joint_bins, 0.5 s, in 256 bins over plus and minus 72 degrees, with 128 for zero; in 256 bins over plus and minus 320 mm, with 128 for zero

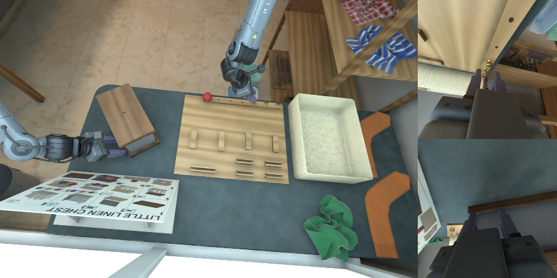R joints 4 15 -24 47 -55 -18 139, 272 -123 45, -8 60 -79, -99 -13 0, 50. L joints 29 48 -103 74 -15 -58 -8, 270 474 79, 22 56 -80, -93 37 0, 28. Torso joints 717. Base. Camera 637 55 796, -32 21 -92, 39 92 7

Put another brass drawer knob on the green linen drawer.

128 128 128 128 128 128 128 136 127 126 125 120 133 132 126 77 128 128 128 128
